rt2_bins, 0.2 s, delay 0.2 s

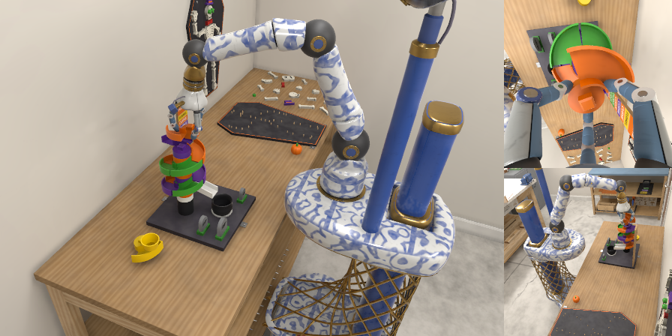R 536 142 334, 14 0 -99, 78 -61 11, 52, tips 0 -33 146, 30 17 146, -29 17 146. Base. Camera -28 1091 999, 28 -75 -59, -92 -38 5

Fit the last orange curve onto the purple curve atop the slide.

0 129 132 125 127 127 124 187 128 128 128 128 128 128 128 128 128 128 128 128
